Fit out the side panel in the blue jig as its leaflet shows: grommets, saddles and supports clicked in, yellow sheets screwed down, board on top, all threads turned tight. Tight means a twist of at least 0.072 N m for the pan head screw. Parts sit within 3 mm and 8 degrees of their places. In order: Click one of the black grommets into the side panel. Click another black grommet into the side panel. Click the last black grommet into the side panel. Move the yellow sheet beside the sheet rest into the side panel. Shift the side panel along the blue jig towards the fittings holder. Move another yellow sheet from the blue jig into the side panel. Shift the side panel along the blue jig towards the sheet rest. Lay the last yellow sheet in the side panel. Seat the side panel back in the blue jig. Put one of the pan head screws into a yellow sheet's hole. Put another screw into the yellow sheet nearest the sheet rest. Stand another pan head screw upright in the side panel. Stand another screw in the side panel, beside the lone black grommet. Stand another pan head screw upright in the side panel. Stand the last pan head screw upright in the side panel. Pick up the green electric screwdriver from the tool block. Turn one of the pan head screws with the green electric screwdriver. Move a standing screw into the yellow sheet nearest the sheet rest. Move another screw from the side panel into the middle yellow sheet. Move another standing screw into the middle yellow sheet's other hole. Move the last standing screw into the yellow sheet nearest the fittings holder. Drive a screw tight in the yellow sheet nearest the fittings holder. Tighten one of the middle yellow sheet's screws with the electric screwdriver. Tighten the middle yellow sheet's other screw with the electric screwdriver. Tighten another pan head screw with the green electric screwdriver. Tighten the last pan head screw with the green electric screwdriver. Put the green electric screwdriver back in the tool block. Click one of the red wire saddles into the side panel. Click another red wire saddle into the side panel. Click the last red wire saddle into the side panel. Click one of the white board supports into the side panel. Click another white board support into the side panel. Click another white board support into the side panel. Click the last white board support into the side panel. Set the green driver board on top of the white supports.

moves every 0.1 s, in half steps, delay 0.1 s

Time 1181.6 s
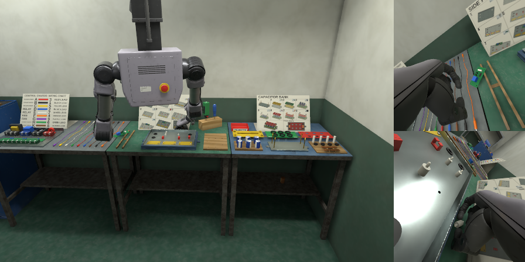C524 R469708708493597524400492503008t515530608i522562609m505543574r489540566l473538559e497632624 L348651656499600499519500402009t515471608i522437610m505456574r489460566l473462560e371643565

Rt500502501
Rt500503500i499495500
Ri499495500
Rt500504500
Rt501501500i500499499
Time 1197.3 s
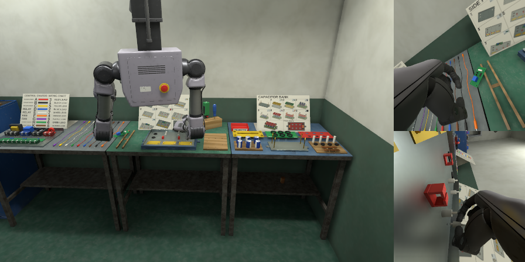C524 R466696691498561579406471520001t516534608i522555610m505545563r488543556l472540551e500645573 L348651656499600499519500402009t515471608i522437610m505456574r489460566l473462560e371643565

R501504498
R503508497
R502508499
R501504502
R500502506
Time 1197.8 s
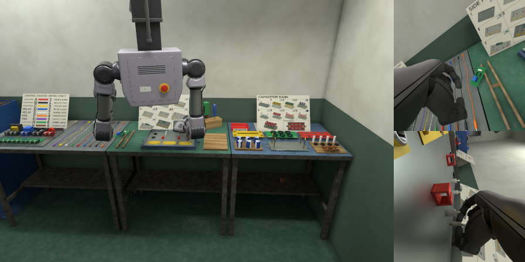C524 R467698690498561579406471520001t516534608i522555610m505545563r488543556l472540551e500645574 L348651656499600499519500402009t515471608i522437610m505456574r489460566l473462560e371643565

hold
R500502500
R499504496
R500504492
R501504490
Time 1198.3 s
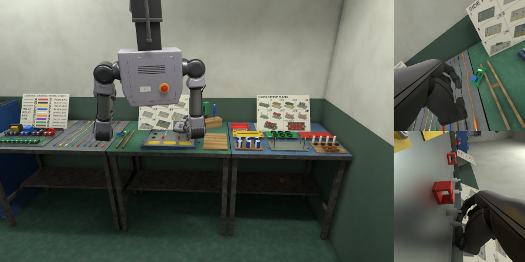C524 R467698691498561579406471520001t516534608i522555610m505545563r488543556l472540551e500645574 L348651656499600499519500402009t515471608i522437610m505456574r489460566l473462560e371643565

Ri500495497
Ri500495498
hold
hold
hold
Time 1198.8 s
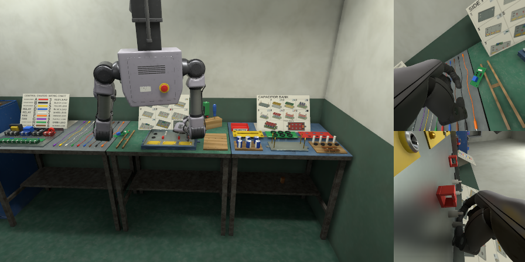C524 R467698690498561579406471520001t516534608i522556610m505545563r488543556l472540551e501645573 L348651656499600499519500402009t515471608i522437610m505456574r489460566l473462560e371643565

Rt501503499i499496498
Rt501501499i500499499
Rt500499500i500501500
hold
Rt500499500i500501500
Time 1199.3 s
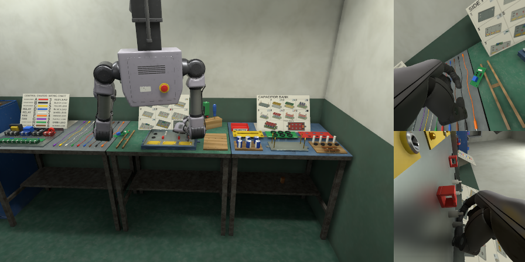C524 R467699690498561579406471520003t516533608i522557610m505545563r488543556l472540551e501645573 L348651656499600499519500402009t515471608i522437610m505456574r489460566l473462560e371643565

Rt500499500i500501500
Rt500497500i500503500
Rt500495500i501507499m500499503r500499503l500499502
Rt500496500i501506499m500500506r500499505l500499504
Rt500499501i500503500m500500506r500499505l500499504
Rm500500506r500499505l500499505
